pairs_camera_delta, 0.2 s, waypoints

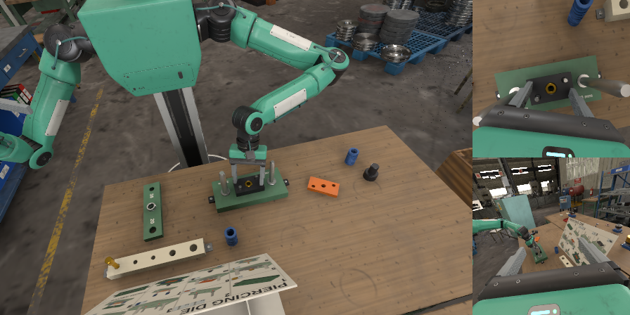R -470 -61 480, 98 19 -5, -17 73 -66, 110. L 40 74 784, 3 86 51, -99 -5 15, 76. Base. Camera 697, -8 -67 -74

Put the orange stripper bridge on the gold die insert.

L: position x=+0 y=-10 z=-10 | base forward=+0 left=+0 turn_left=+0.0
